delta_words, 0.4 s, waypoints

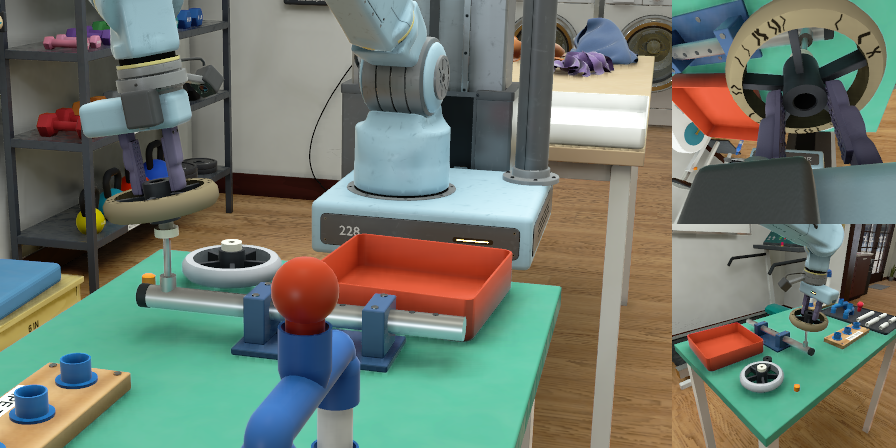R -164 253 1102, 17 98 -5, -94 18 28, 31. Camera 1198, 0 26 97, 100 -1 0

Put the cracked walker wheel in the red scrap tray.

R right 12 down 1 near 4 tipaway 6 tipleft 21 close 31
